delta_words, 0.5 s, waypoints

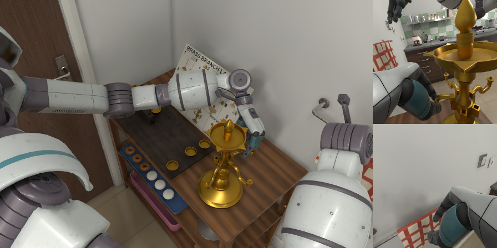R 465 675 540, 9 81 58, 99 0 -16, 11, tips 21 36 153, 23 81 155, 8 54 92. L 205 917 704, -21 89 -40, -64 18 75, 0, tips 23 -46 153, 24 -72 155, 9 -56 79. Base. Camera 1117, 0 74 67, 100 0 0

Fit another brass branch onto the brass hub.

R right 0 tipleft 1 close 1t500500500i500500500m500500499 L left 1 down 5 tipright 2t503480493i503521492m500500500 B500500500
